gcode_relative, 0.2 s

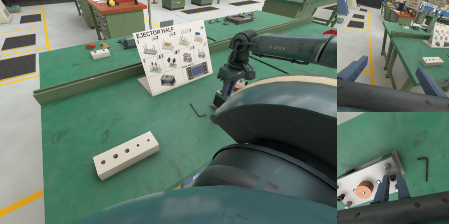R 267 -596 103, 0 0 -100, 36 93 0, 17. L 278 390 265, 79 -53 -32, -56 -83 0, 110. Base. Head -46 45. Camera 86 -58 499, 49 -50 -71, -72 -70 0

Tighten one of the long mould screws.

T1 G91 G1 X0.0 Y0.0 Z0.0 A0.0 B0.0 C0.3 S7.0
